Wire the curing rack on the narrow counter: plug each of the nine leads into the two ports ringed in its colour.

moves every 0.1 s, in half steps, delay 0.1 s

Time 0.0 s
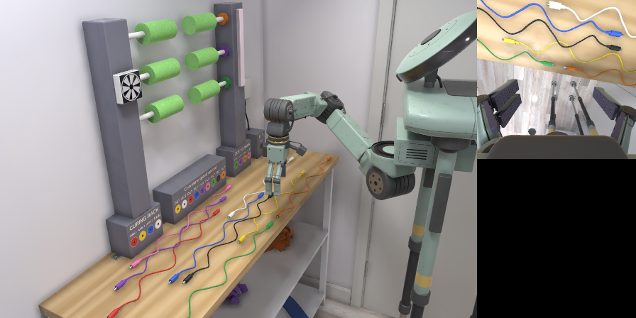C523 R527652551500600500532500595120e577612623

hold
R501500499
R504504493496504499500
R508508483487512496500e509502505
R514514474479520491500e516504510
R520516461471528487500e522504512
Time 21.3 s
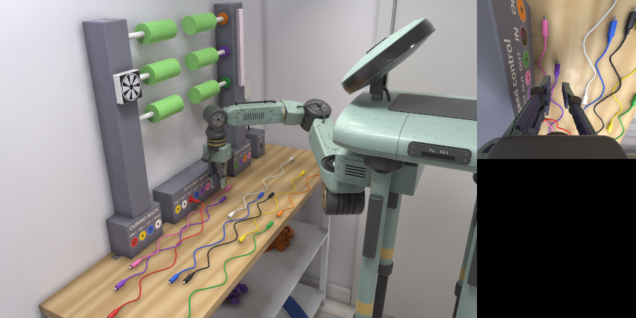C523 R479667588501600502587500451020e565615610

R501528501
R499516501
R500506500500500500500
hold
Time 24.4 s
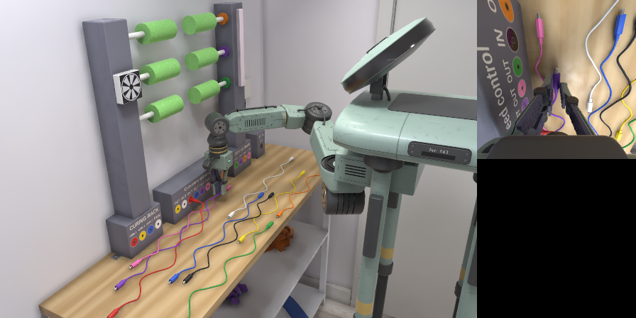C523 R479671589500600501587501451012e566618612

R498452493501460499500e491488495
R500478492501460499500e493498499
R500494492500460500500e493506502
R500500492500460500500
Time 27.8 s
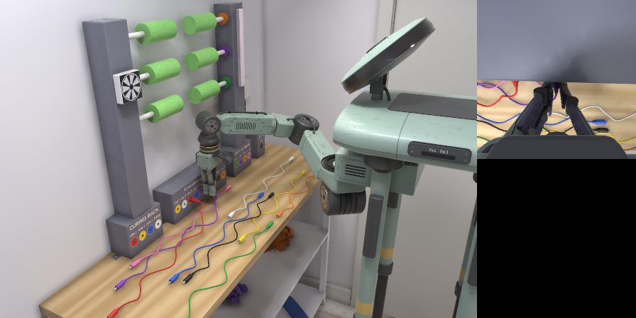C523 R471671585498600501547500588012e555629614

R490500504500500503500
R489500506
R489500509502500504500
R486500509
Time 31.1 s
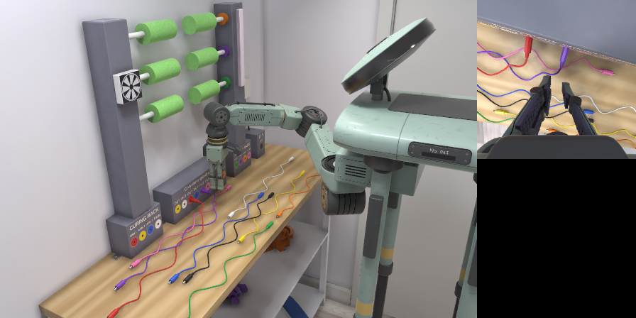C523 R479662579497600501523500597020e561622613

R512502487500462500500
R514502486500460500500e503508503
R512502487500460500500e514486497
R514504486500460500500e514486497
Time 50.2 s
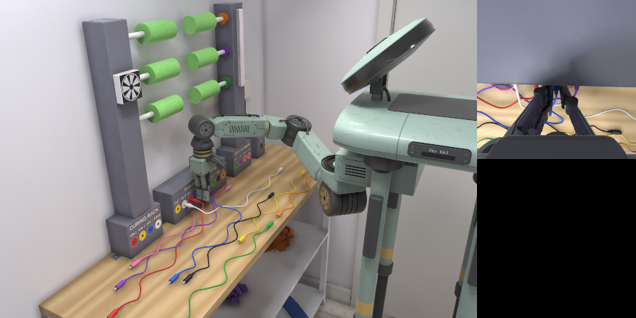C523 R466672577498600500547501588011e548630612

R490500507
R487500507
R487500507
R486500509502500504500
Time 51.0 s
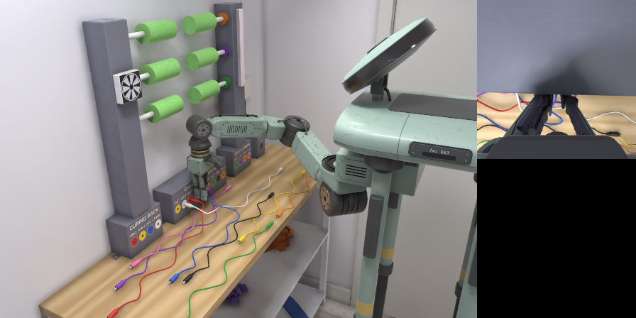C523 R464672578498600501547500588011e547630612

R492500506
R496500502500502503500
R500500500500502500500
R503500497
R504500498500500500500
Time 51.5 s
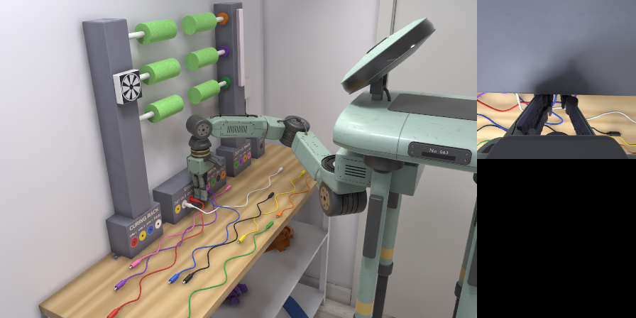C523 R464672578498600501548500588011e547630612

hold
hold
R500500500500500500500
hold
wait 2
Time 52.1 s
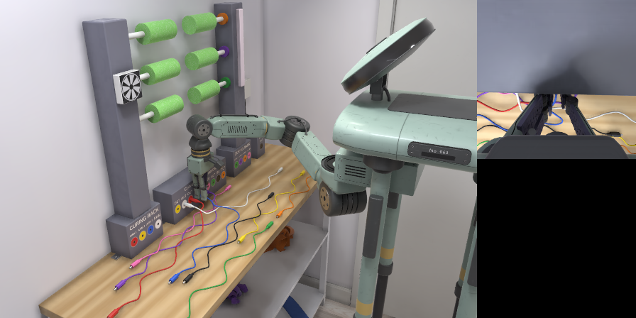C523 R464672578498600501547500588011e547630612

R501500499500500500510
R501500499500500500508
hold
hold
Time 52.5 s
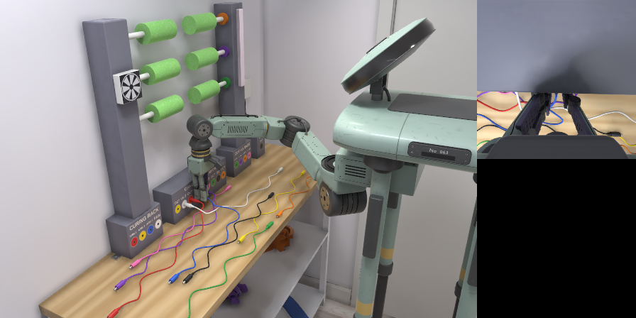C523 R464672578498600501547500588019e547630612

R503498500
R511486494499500499500
R524472487499502499500
R536460485500512500500
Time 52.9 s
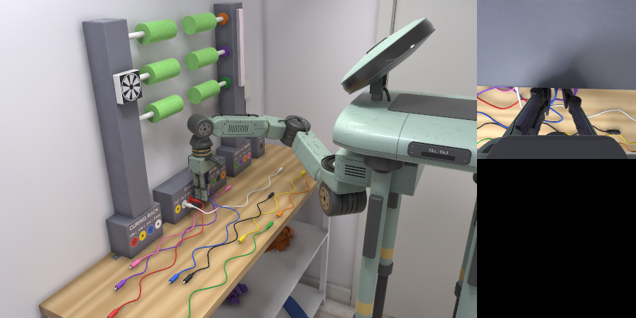C523 R466670577498600500547500588019e547630612

R539458491499524501500
R533470503499532501500
R523486519499538501500e534482502
R515498528499540501500
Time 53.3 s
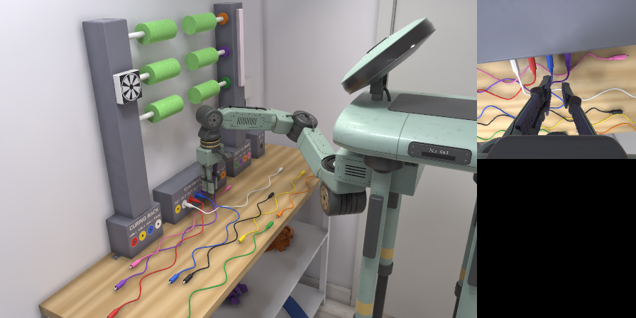C523 R473663576497600501562501578019e553626612

R514500532499540504500
R512502534499538504500
R514502535500540503500
R514502535499540501500
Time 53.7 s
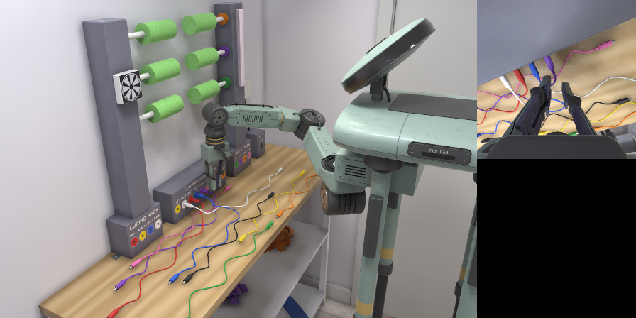C523 R476663583495600501581504558019e560624613

R514502535499540504500e533492501
R514502535499540504500e534490499
R515502534500540503500
R514502532500538503500
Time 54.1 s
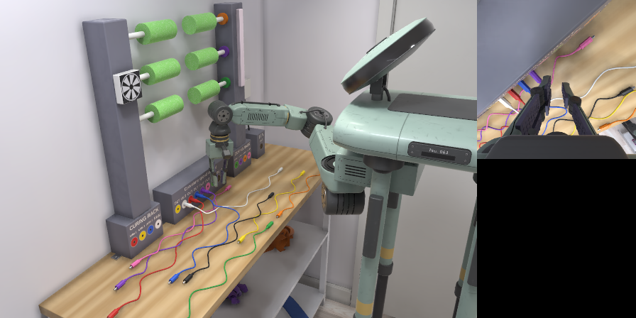C523 R478664590493600502594506532019e567623613

R512502534499538504500
R514500535499540504500
R515500534500540503500
R515502534500540503500e525490497
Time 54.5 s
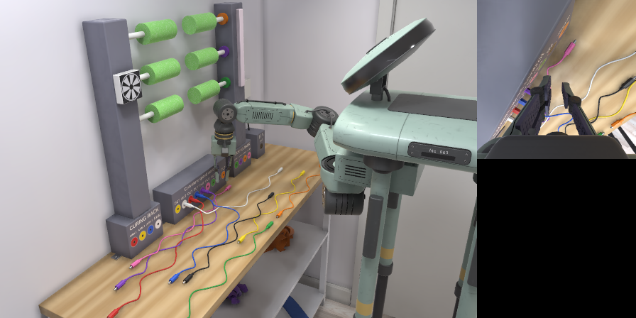C523 R481664597491600503599509505019e572623613

R514502535500540503500e524488495
R514502535499540504500e524490495
R512502534499540504500
R512510531499538504500
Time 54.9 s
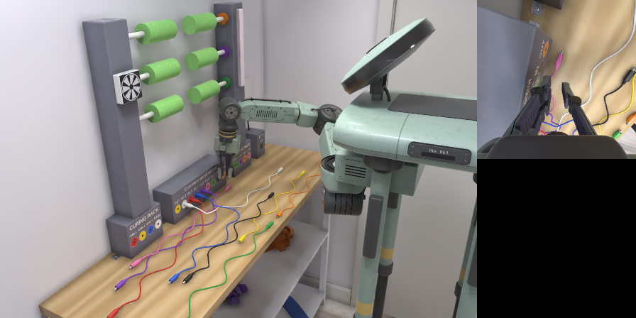C523 R484664604490599505597511477019e577621613

R509518528500536503500
R505530521499530501500
R502534513499522501500
R500528506500512500500
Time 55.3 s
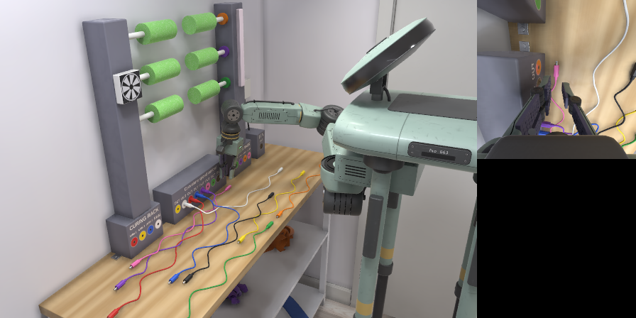C523 R485669609490599507588512455019e580622613

R500518503
R499508501
hold
hold
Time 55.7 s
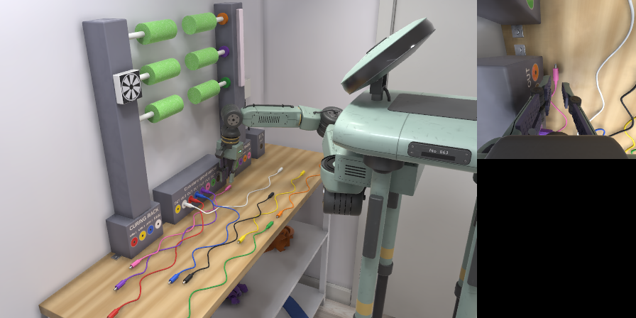C523 R485672610490599507587512452019e581623613

hold
R497516500e500500500
R493532502
R493542502
R494538503
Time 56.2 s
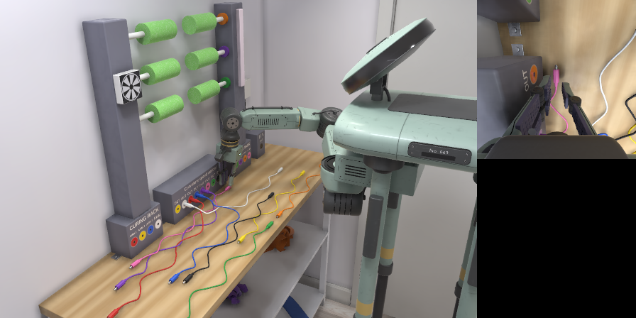C523 R484676610490599507587512452019e580624613

R497530503
R499520501
R500512500
R500506500
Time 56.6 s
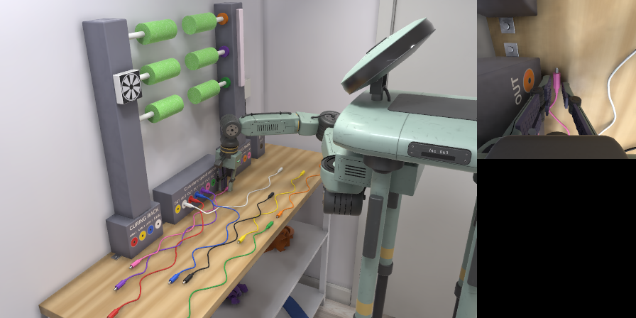C523 R484682610490599507587512452019e580627614

hold
R500500500500500500481
hold
hold
hold
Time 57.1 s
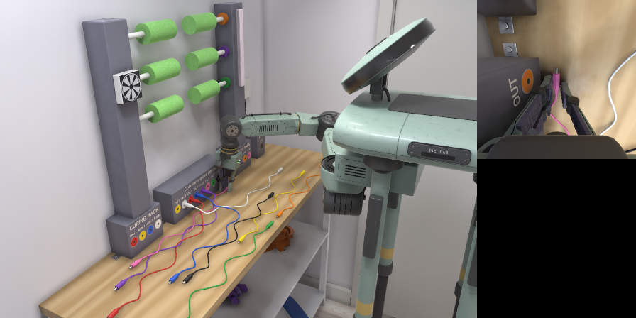C523 R484682610490599507587512452013e580628615

hold
hold
hold
hold
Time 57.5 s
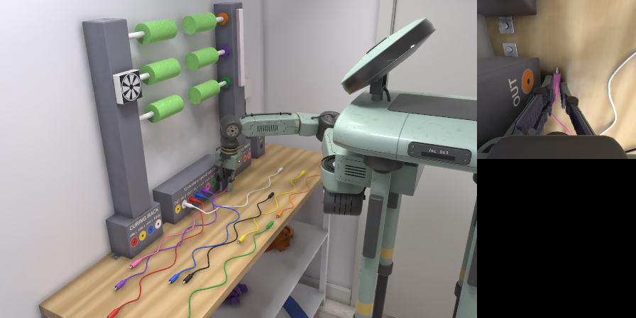C523 R484682610490599507587512452012e580628615

R500478500
R501452499500496500500e501476493
R503424494500488500500e500462489
R503414491501478499500
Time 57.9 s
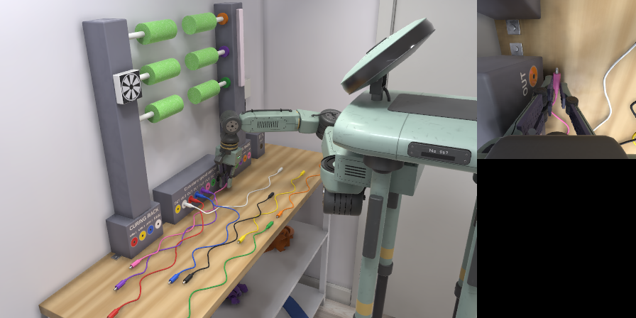C523 R484676610490599507588512453012e580626614

R501428487500468497500
R500454483501462496500
R500480480501460496500
R500494480501462496500
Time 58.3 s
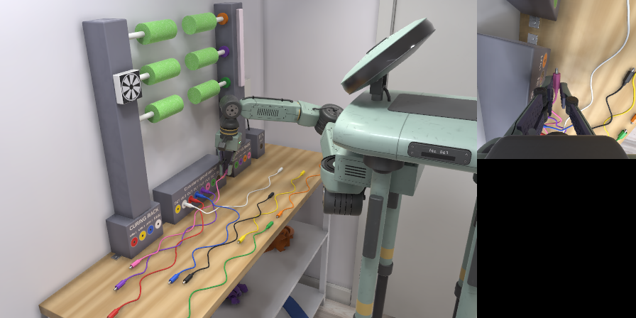C523 R484663607490599506596511474012e579621613

R499500477500460497500e494506503
R498500479500460497500
R498500479501462496500
R498500479501462496500
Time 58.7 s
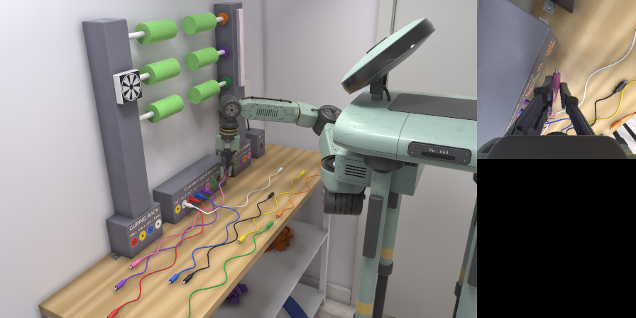C523 R484662603491600504600509502012e577622613

R499502477501460496500
R501500479500460497500
R499500477500460497500e490506502
R498500479500462497500e489502500
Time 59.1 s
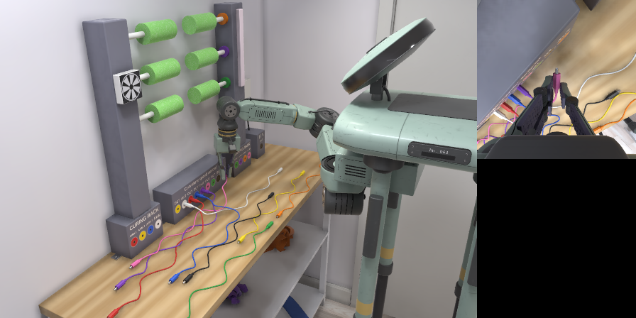C523 R484662598493600502595506530012e575624614

R498500479501462496500
R498500479501460496500
R500500480501460496500
R500500480500462497500e490504502
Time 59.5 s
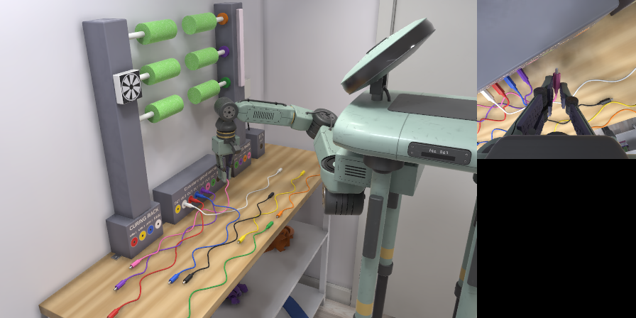C523 R484663594495600501583503555012e572625614

R498500479501460499500e497480494
R497502480501460499500e497474492
R493510485501460496500e487490496
R484520493500464497500
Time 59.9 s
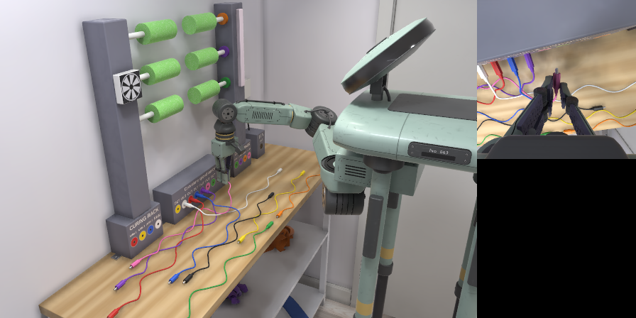C523 R483663590496600501565502576012e571623614

R476532502500470497500
R472538509501478499500
R478532509
R485520507
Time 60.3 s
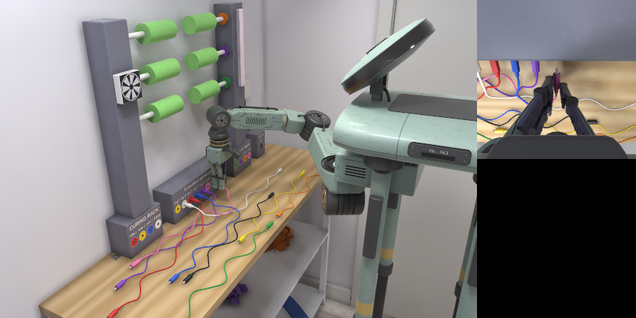C523 R479669590498600501549500587012e565627614

R493508504
R499502501500500500500
R500500500
hold
hold
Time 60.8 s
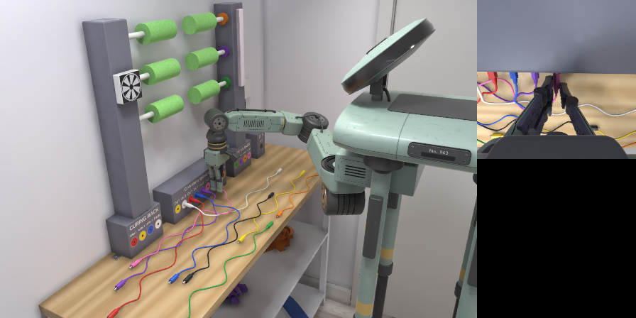C523 R477671591498600501548500588012e564628615

R496500502
R492500503500498500500
R489500506
R489500506
R490500504
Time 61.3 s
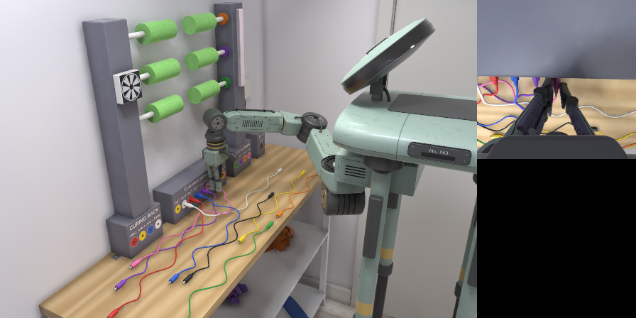C523 R476671592498600501548500588012e563628614

R492500503501500501500
R492500506502500504500
R490500507
R487500507
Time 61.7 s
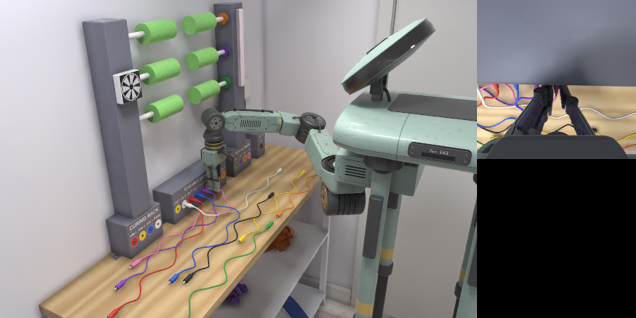C523 R475671593498600501548500588012e561628614

R487500507
R485500507502500504500
R483500509503500506500e499494499
R485500507
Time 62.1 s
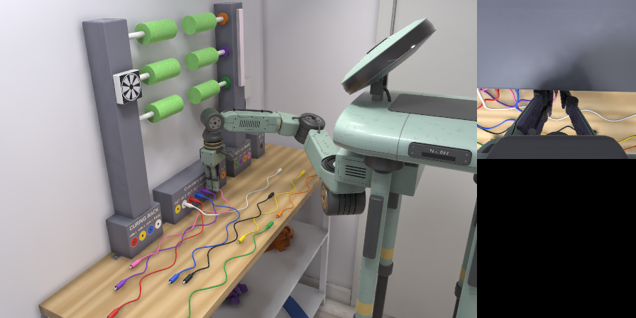C523 R473671593498600501547500588012e561629614

hold
R487500507
R493500504502500504500
R496500502500500503500
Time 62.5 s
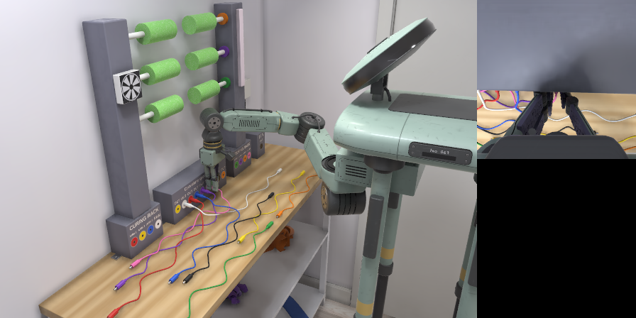C523 R473671593498600501547500588012e560628614

R500500500500500500500
R501500499
hold
hold
R501500499500500500510
